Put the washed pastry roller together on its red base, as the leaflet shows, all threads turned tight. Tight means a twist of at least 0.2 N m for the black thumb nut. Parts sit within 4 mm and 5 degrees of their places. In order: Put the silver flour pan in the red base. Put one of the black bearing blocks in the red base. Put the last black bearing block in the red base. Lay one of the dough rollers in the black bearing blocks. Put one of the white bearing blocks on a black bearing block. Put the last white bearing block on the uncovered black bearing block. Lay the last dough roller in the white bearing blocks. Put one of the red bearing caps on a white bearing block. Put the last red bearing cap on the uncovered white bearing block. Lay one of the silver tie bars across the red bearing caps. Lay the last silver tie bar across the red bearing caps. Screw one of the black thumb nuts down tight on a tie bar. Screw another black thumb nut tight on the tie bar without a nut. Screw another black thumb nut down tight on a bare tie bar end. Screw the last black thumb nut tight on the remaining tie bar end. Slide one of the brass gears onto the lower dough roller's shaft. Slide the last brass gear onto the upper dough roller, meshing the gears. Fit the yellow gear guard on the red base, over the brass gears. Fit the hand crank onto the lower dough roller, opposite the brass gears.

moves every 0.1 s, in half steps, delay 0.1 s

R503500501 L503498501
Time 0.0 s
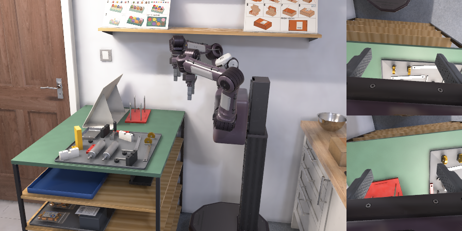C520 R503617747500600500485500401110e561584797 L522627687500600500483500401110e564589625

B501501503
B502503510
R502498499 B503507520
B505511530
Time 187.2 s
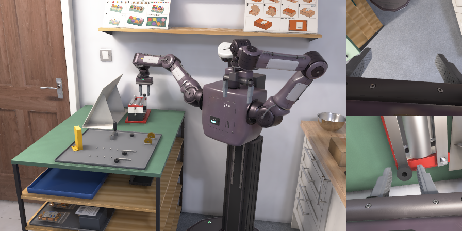C520 R447664816500600500402500520042e495595756 L567604597500600500572500431110e642566597

R504498499500492500500
R502500499501456502500
R503500501501418502500
R504498501500402500500
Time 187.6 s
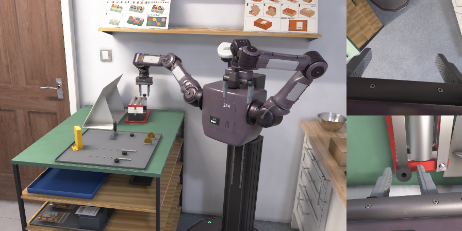C520 R447665816499600500400499496042e496594756 L567604597500600500572500431110e642566597

R504496499502398499500
R502498499500398500500e509472484
R502498499500400500500
R504498499500400500500
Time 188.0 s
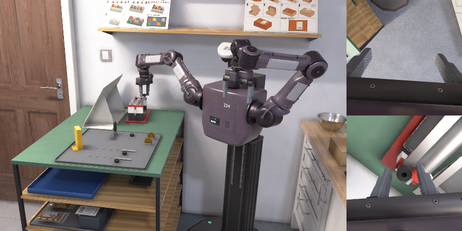C520 R447664816500600500433500426042e497589753 L567604597500600500572500431110e642566597

R502498499501400502500
R503498501501400502500
R504498501500400500500
R503498501500400500500
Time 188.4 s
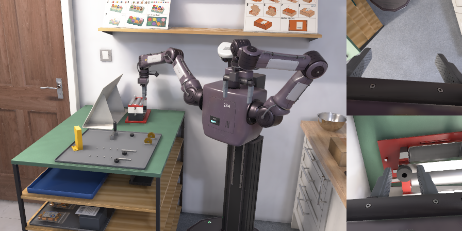C520 R447665816500600500504500400042e498584750 L567604597500600500572500431110e642566597

R502498499500400500500
R502498499500400500500
R502498499501400502500
R503498501501398502500
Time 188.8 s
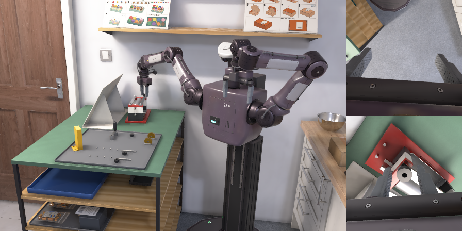C520 R447664816500600500573500432042e497582747 L567604597500600500572500431110e642566597

R504498501500398500500
R504498499500400500500
R502498499501400502500
R503498501501400502500
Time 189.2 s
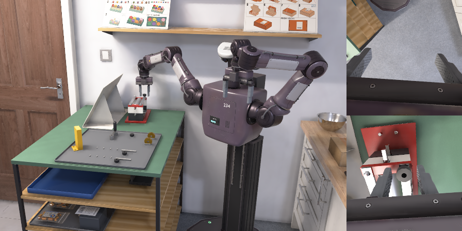C520 R447664816500600500599500514042e496581745 L567604597500600500572500431110e642566597

R502498499500400500500
R502498499500400500500
R502500499500400500500
R503500501500400500500e482518504
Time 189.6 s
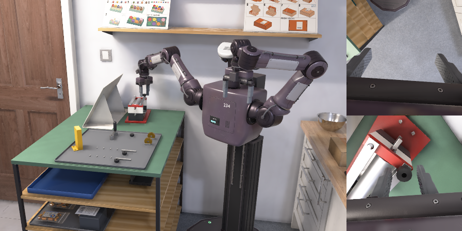C520 R447664816500600500568500574042e494581744 L567604597500600500572500431110e642566597

R503498501500400500500
R504498499498398501500
R504498499498398501500
R502498499500400500500
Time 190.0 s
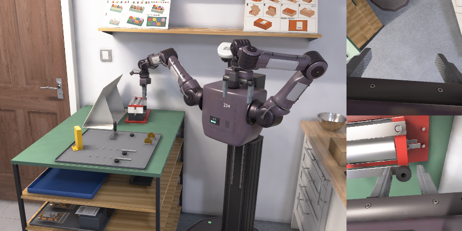C520 R447664816500600500495500600042e491585745 L567604597500600500572500431110e642566597

R502498499500408500500
R504500499500444500500
R504500499500482500500
R502498499
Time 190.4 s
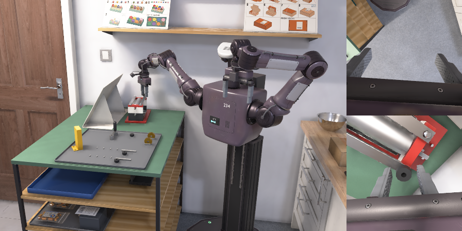C520 R447664816500600501444500583042e488588746 L567604597500600500572500431110e642566597

R502498499498500501460
R502498499498500501460
R503498501500500500460
hold
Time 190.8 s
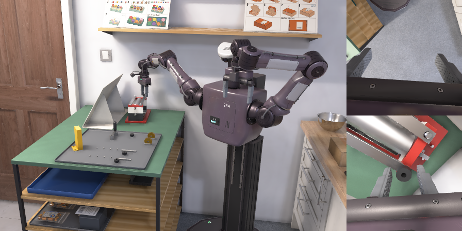C520 R447664816500600500444500583042e489588747 L567604597500600500572500431110e642566597

R504498499
R504498499501502502472
hold
hold
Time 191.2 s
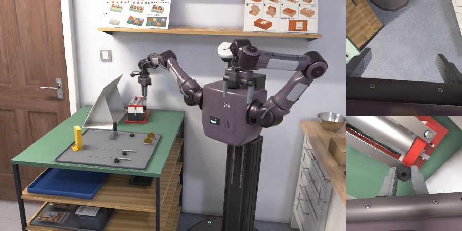C520 R447664816500600500444500583023e489588746 L567604597500600500572500431110e642566597

R502498499500506500500
R500498500500546500500
R500498500501588502500
R501498502501606502500
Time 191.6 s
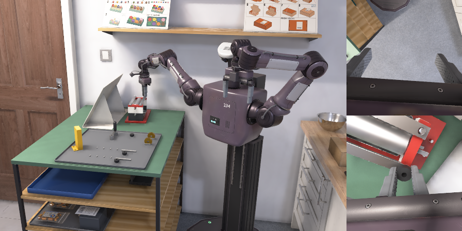C520 R447664816500600500476500597023e490586746 L567604597500600500572500431110e642566597

R501498502501608502500
R501498502501608502500
R501498502500608500500
R501498502500608500500
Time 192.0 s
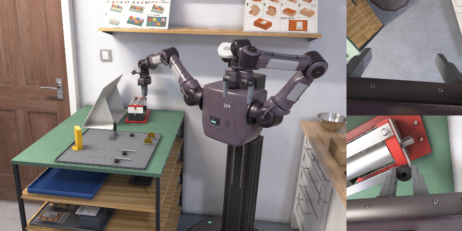C520 R447665816500600499546500589023e492583745 L567604597500600500572500431110e642566597

R501498502501610502500
R501498502503610501500
R501498504500608500500
R503498503500608500500
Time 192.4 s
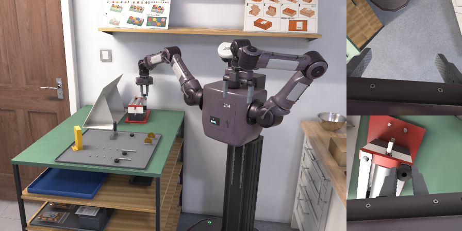C520 R447665816500600500597500525023e495581745 L567604597500600500572500431110e641566597

R503498503502610499500
R503498503502610499500
R503498503500610500500
R503498503500608500500
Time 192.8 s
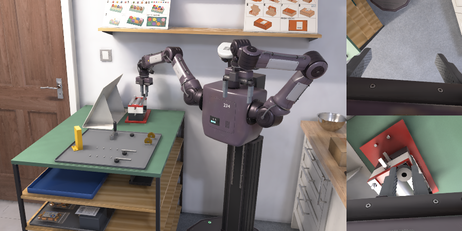C520 R447665816500600499584500445023e497582747 L567604597500600500572500431110e642566597

R503498503502608499500e502506506
R505498503502610499500
R505498503500610500500
R504498501500610500500
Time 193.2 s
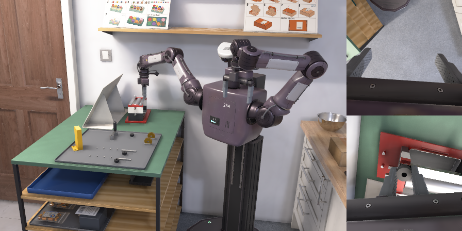C520 R447665816500600500516500401023e498583749 L566604597500600500572500431110e642566597

R504498501500608500500
R504498501500608500500
R504498501500606500500
R504498501500606500500e491522511
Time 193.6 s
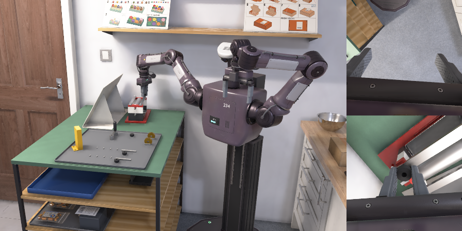C520 R447665816500600500437500423023e498587752 L566604597500600500572500431110e642566597

R504498501500608500500
R504498499500608500500
R504498499500600500500
R504498499500560500500
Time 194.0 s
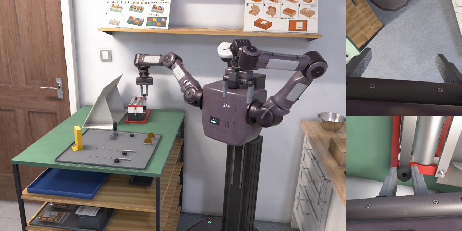C520 R447665816500600500400500494023e496593755 L566604597500600500572500431110e642566597

R504498499500520500500
hold
hold
R504498499500498500519
hold
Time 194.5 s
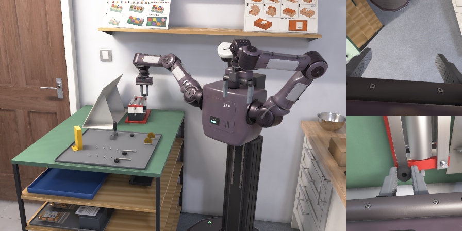C520 R447665816500600500401500512023e496595756 L567604597500600500572500431110e642566597

hold
hold
hold
hold
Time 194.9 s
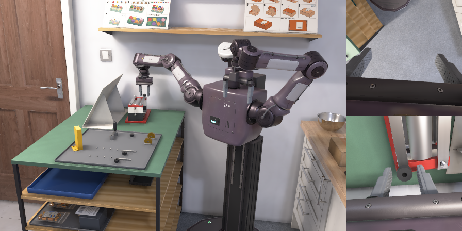C520 R447665816500600500401500511042e495595756 L567604597500600500572500431110e642566597

R502498499500494500500
R502498499500458500500
R502498499500418500500
R504498499500402500500e511472488
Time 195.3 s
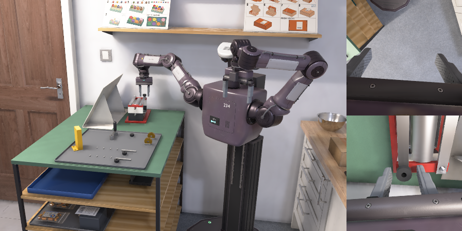C520 R447665816500600500401500488042e496594755 L567604597500600500572500431110e642566597

R504498501501398502500
R504498501501398502500
R502498499500400500500
R502498499500400500500
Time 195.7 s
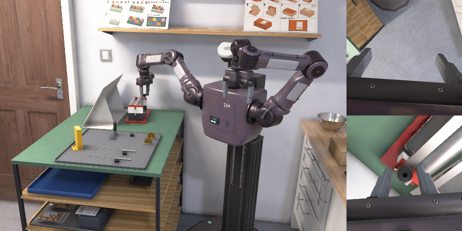C520 R447665816500600500438500421042e498588753 L567604597500600500572500431110e642566597

R502498499500398500500
R502498499500398500500
R503498501500400500500
R503496501500400500500
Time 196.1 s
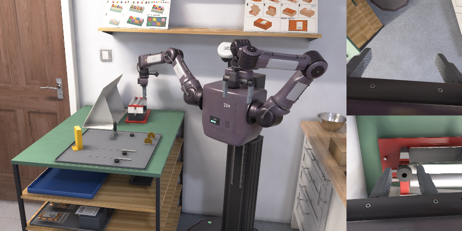C520 R447665816500600500512500401042e498584750 L567604597500600500572500431110e642566597

R502498499501400502500
R504498499501400502500
R504498499500400500500
R503498501500400500500
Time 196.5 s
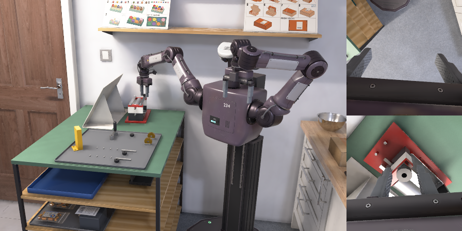C520 R447665816500600500579500438042e498582747 L567604597500600500572500431110e642566597

R503500501500400500500
R502498499501400502500
R502498499501400502500
R504496501500400500500
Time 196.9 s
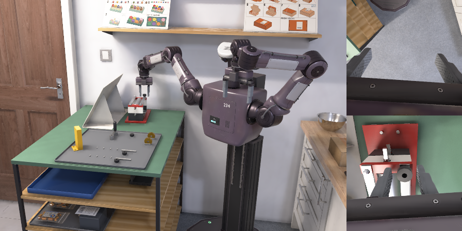C520 R447665816500600500599500512042e496581745 L567604597500600500572500431110e642566597

R503498501500400500500e482512498
R502500499500398500500
R502500499500398500500
R502496499498400501500
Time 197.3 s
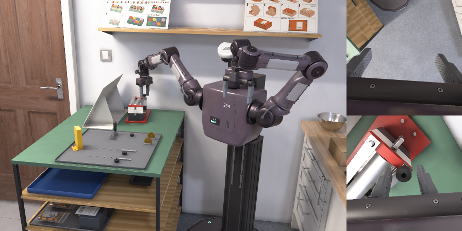C520 R447665816500600500561499579042e493582744 L567604597500600500572500431110e642566597

R504498499498400501500
R503498501501400502500
R502500499500400500500
R502498499500400500500
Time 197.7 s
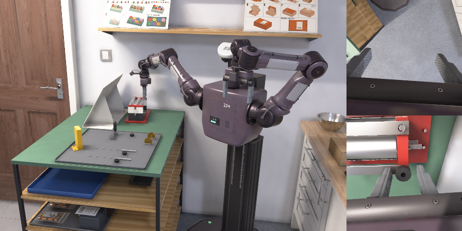C520 R447665816500600500488500599042e490585745 L567604597500600500572500431110e642566597

R502498499500406500500
R504498499500442500500
hold
hold
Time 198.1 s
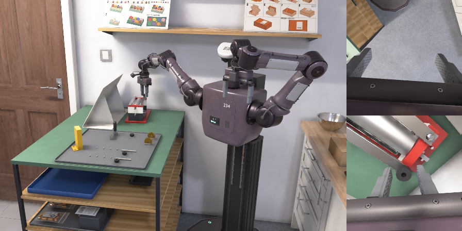C520 R447665816500600501438499578042e488588746 L567604597500600500572500431110e642566597

R502498499498502501460
R502498499498500501460
R503500501500500500460
hold
